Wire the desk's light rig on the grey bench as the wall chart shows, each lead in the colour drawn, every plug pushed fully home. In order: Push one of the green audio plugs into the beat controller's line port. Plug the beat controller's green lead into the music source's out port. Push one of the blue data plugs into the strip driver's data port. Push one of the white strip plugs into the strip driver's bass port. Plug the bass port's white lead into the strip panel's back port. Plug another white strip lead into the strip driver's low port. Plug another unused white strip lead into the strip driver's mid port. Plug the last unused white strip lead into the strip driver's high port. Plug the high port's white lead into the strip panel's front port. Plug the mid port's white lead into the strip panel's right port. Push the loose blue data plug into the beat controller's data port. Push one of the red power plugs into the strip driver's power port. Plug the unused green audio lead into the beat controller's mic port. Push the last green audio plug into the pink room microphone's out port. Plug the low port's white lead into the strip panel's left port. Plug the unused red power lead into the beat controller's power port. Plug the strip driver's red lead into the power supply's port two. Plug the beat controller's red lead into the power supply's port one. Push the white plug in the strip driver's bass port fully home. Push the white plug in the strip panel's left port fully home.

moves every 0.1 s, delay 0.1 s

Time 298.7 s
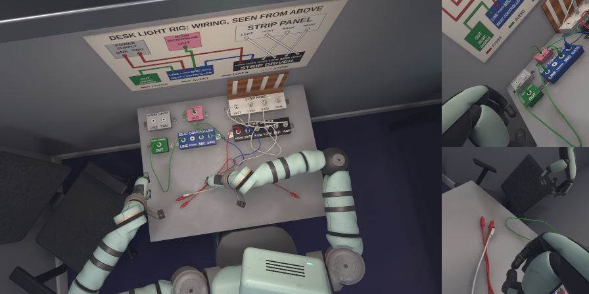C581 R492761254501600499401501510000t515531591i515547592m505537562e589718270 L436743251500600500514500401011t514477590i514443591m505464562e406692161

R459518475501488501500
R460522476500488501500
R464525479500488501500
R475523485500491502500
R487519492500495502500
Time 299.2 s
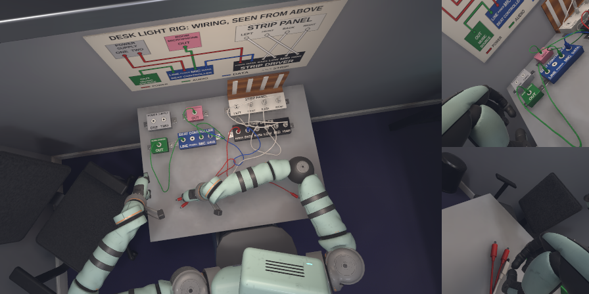C581 R470773242501600500401501488000t515531591i515547592m505537562e565727264 L436743251501600500514500401011t514477590i514443591m505464562e406692161

R496511497
hold
R502499499
hold
R501500500
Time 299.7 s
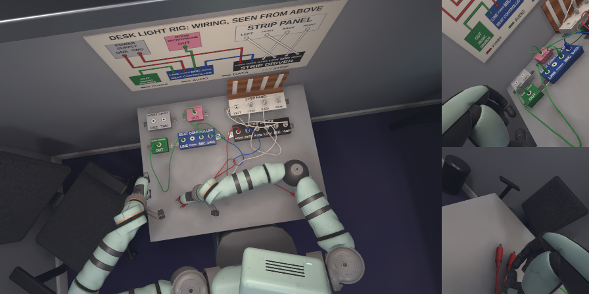C581 R468778240500600500401500485000t515531591i515547592m505537562e562731262 L436743251500600500514500401011t514477590i514443591m505464562e406692161

R501509500
R501518499
R500517499
R501512501501500500500
R500507506
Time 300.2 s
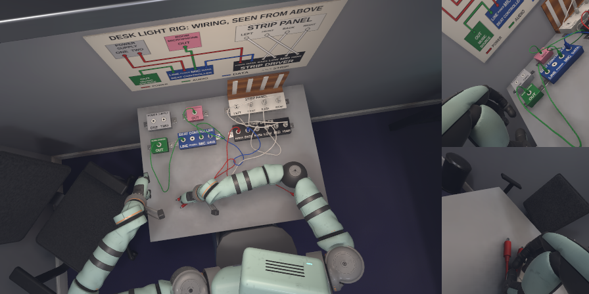C581 R468785241500600500401500485000t515531591i515547592m505537562e562736261 L436743251501600500514500401011t514477590i514443591m505464562e406692161

R499503512
R499500515
R499499516
R499498516
R498498516
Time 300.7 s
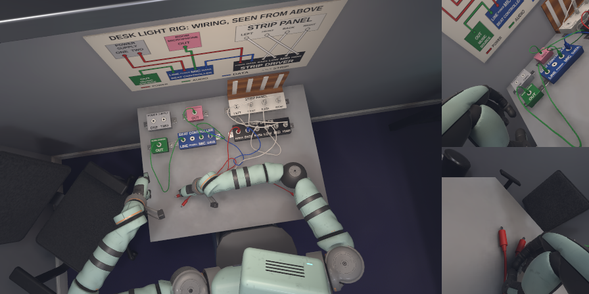C581 R467786248500600500401500485000t515532591i515547592m505537562e562737261 L436743251501600500514500401011t514477590i514443591m505464562e406692161

R498498515
R499497513
R501493506
R502487497
R501478495
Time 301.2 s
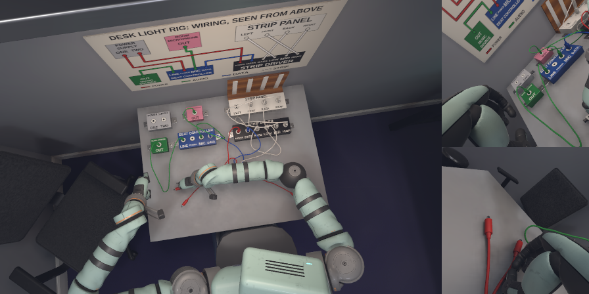C581 R466785254500600500401500485000t515532591i515547592m505537562e562736261 L436743251501600500514500401011t514477590i514443591m505464562e406692161

R501473497
R501481498
hold
hold
hold
R494507500500504500500
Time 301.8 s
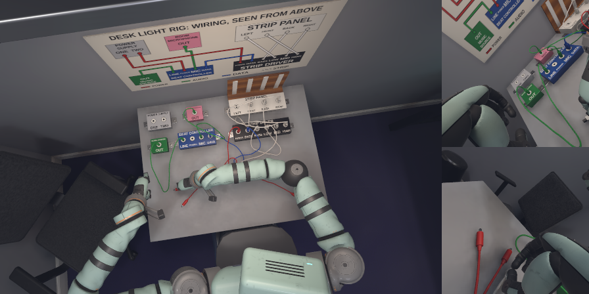C581 R466777253500600500401500485000t515532591i515547592m505537562e562731262 L436743251501600500514500401011t514477590i514443591m505464562e406692161

R486515500499507500500
R487517500499505500500
R492515500
R497510500
R499505499
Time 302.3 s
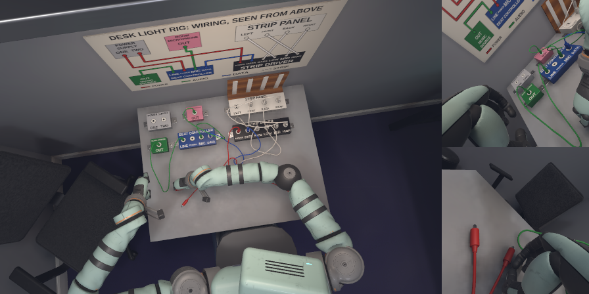C581 R460784254501600499400500492000t515532591i515547592m505537562e557735258 L436743251501600500514500401011t514477590i514443591m505464562e406692161

R500502499
R501500500
R501498501
R501497503
R501496504
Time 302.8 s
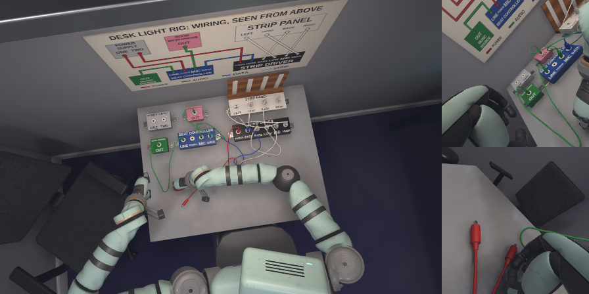C581 R460786254500600499400500492000t515532591i515547592m505537562e556736258 L436743251501600500514500401011t514477590i514443591m505464562e406692161

R500495504
R500494504
R500495505
R500496505
R501496505
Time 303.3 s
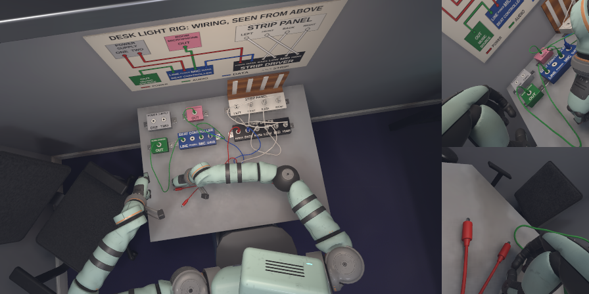C581 R459784257500600499400500492000t515532591i515547592m505537562e555735258 L436743251501600500514500401011t514477590i514443591m505464562e406692161

R503492502
R504486498
R507480495
R510476493
R507484495
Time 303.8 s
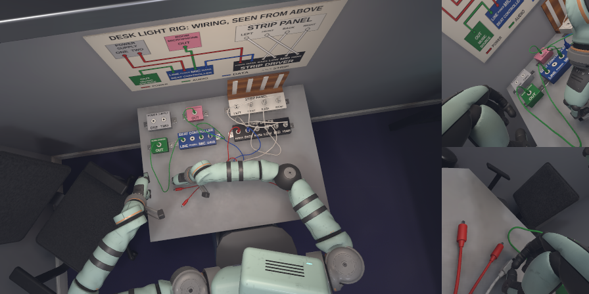C581 R461779258500600499400500492000t515532591i515547592m505537562e557732259 L436743251501600500514500401011t514477590i514443591m505464562e406692161

R503494498
hold
hold
hold
R503486499 L503494502500504500500
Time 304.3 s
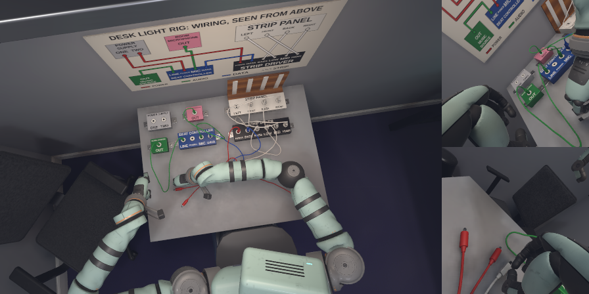C581 R462775257500600499400500492000t515532591i515547592m505537562e559730261 L436743251501600500514500401011t514477590i514443591m505464562e406692161

R505473500500501500500 L506489505500508500500
R510466501499504500500 L512482512500512500500
R515463501497507500500 L517474519501515500500
R518468502494511500500 L520469524501516501500
R518475503493515500500 L522468526500516501500
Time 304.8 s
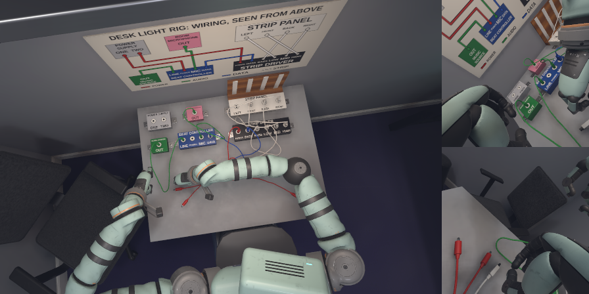C581 R466762257500600498400500498000t515532591i515547592m505537562e563722264 L440735257501600500497500400011t514477590i514443591m505464562e405692168

R518480503493516500500 L523470527500516500500
R518483503493516501500e518484506 L522472527501516500500
R518484502493517502500 L521478525501516500500
R518486502493517502500 L520486522501515500500
R518488502493516502500 L514498515500511500500
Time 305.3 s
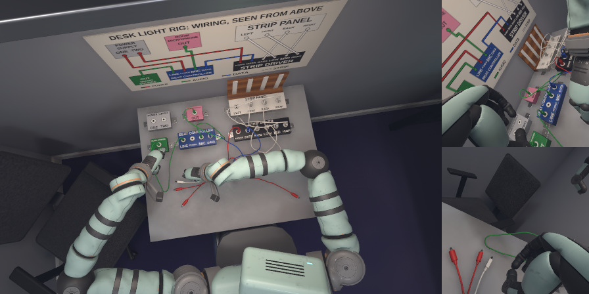C581 R475751259495599485404499528000t515532591i515547592m505537562e574713268 L451721272500600500466500406011t514477590i514443591m505464562e406690188

R518489502493516503500 L507506507500506500500
R518490502493516503500 L503506502501503500500
R518491502493516503500
R518492502494516504500
R519493502495516504500
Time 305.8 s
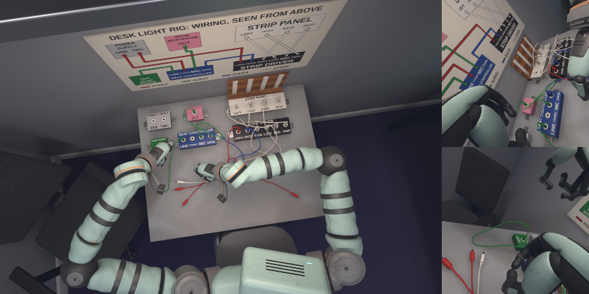C581 R484746260483595476418500557000t515532591i515547592m505537562e585708269 L455722277500600500455500411011t514477590i514443591m505464562e407691194

R519494501495516504500
R518495501495516505500
R518496501495516505500
R518497501495516506500
R517497501496516506500
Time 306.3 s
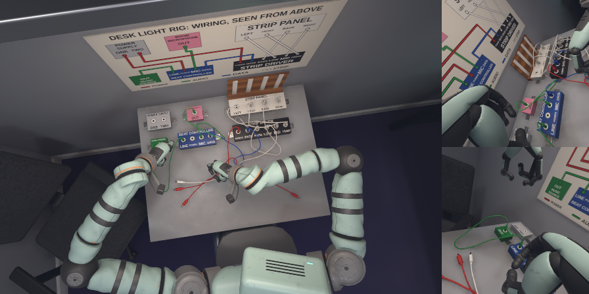C581 R494743262466591474439500579000t515532591i515547592m505537562e596706269 L455722277500600500455500411011t514477590i514443591m505464562e407691194

R517498501496516506500
R517499501497516506500
R517500500497516506500
R516501500497516506500
R516502500498517507500
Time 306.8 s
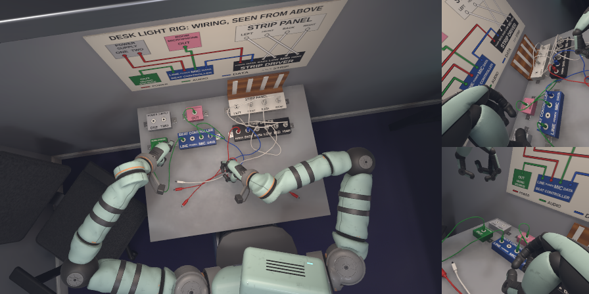C581 R502743263448584482466500594000t515532591i515547592m505537562e605707268 L455722277500600500455500411011t514477590i514443591m505464562e407691194

R515504499499517507500
R514506499499516506500
R512509499499516506500e499516501
R511511499500515507500e497542500
R508512499500511505500e497555498
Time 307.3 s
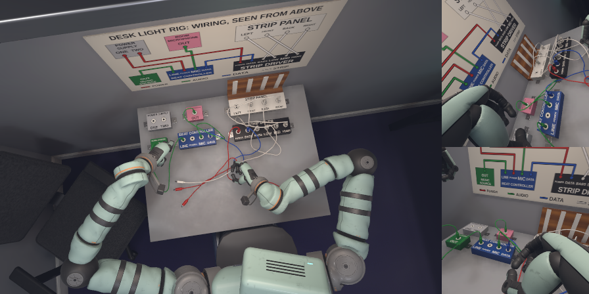C581 R509746264435576498497500600000t515532591i515547592m505537562e607712268 L455722277500600500455500411011t514477590i514443591m505464562e407691194

R506512499500507503500e498547496
R503507499e499526496
R501502499
hold
hold
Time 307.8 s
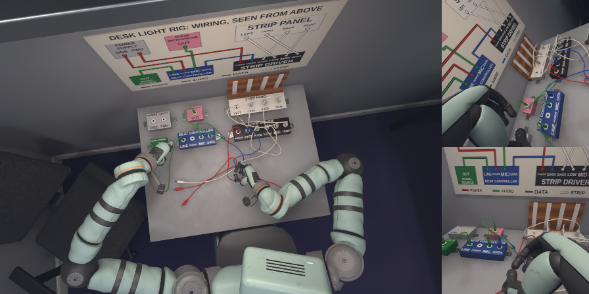C581 R511751264431572506509501600000t515532591i515547592m505537562e607730267 L455722277500600500455500411011t514477590i514443591m505464562e407691194

hold
hold
L502498499
R500499499 L502498499
hold
hold
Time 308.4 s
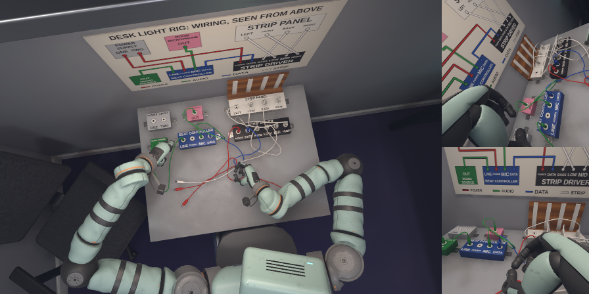C581 R511751264431572506509500600000t515532591i515547592m505537562e606730267 L455722277500600500455500411011t514477590i514443591m505464562e407691194

hold
B500504500
B500514500
R499498498 B501527500
B501539499
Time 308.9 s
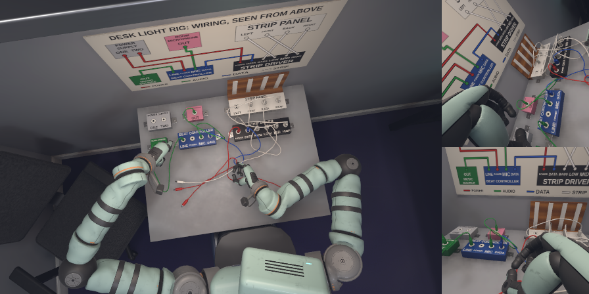C581 R509751264430572505509501600000t515532591i515547592m505537562e604730267 L453722276499600500455500411011t514477590i514443591m505464562e404691194

B501550499
B501557499
B501559499
B501557500
B501552500
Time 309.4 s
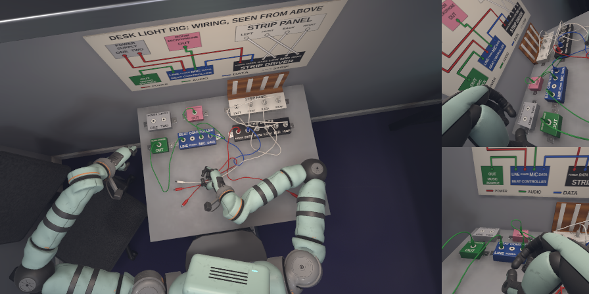C581 R478751260431572506509500600000t515532591i515547592m505537562e577730263 L422722273500600500455500411011t514477590i514443591m505464562e377691191

B500544499
B500533499
B500518500
hold
hold
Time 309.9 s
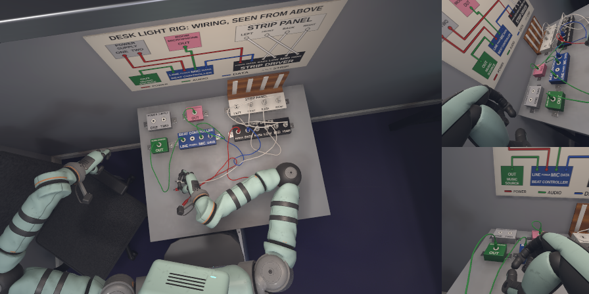C581 R460751257431573506509500600000t515532591i515547592m505537562e557730260 L404723270500600500455500411011t514477590i514443591m505464562e357691189

hold
hold
hold
hold
hold
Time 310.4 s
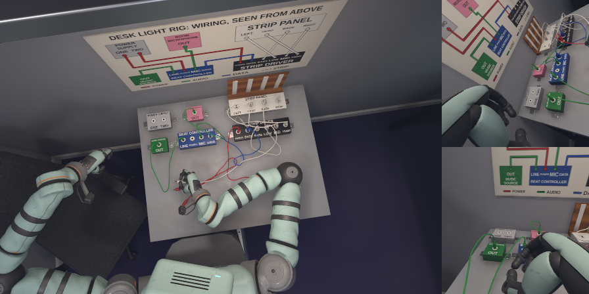C581 R461751257431572506509501600000t515532591i515547592m505537562e556730260 L405722270500600500455500411011t514477590i514443591m505464562e356691188

hold
hold
hold
hold
hold
